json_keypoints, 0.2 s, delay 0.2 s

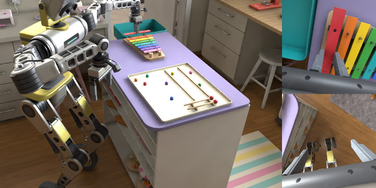R 364 -176 1018, 0 0 -100, 0 -100 0, 110. L 95 781 852, 6 6 -100, 73 -68 0, 25. Base. Camera 902 -1056 1719, -31 76 -58, 92 40 2
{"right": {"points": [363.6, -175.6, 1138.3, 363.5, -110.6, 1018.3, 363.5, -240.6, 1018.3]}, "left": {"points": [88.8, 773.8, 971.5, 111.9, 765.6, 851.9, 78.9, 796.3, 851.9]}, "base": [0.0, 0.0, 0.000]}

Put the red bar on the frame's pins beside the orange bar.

{"right": {"points": [363.5, -175.7, 1138.4, 363.5, -110.7, 1018.4, 363.4, -240.7, 1018.4]}, "left": {"points": [90.7, 773.1, 965.5, 104.8, 773.6, 845.9, 90.2, 787.3, 845.9]}, "base": [-0.2, 0.0, 0.000]}
